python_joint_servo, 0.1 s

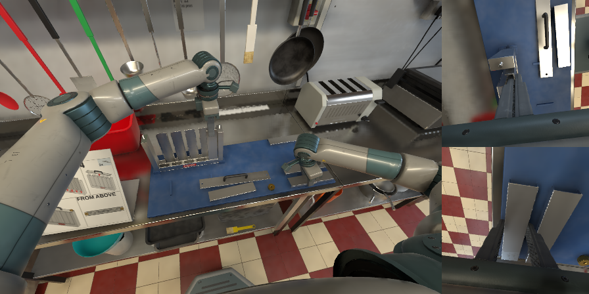R joints 37 63 -62 117 -133 99 -39, 453 -474 30, 0 -38 -92, 100 -1 0, 41. L joints 83 4 -82 78 81 -95 -17, 631 -80 221, 0 -1 -100, -100 1 0, 1. Torso joints 872. Base. Head -12 49. Camera 133 -19 709, 64 -13 -75, -20 -98 0
right.servo_j([0.649, 1.101, -1.083, 2.036, -2.326, 1.728, -0.687])
right.gripper.move(0.041)
left.servo_j([1.444, 0.067, -1.427, 1.358, 1.417, -1.662, -0.305])
left.gripper.move(0.001)
torso.move(0.872)
base.move(0.000, 0.000, 0.000)
head.move(-0.202, 0.851)

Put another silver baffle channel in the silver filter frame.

right.servo_j([0.648, 1.100, -1.084, 2.036, -2.328, 1.729, -0.687])
right.gripper.move(0.031)
left.servo_j([1.430, 0.068, -1.433, 1.355, 1.409, -1.651, -0.309])
left.gripper.move(0.000)
head.move(-0.199, 0.851)
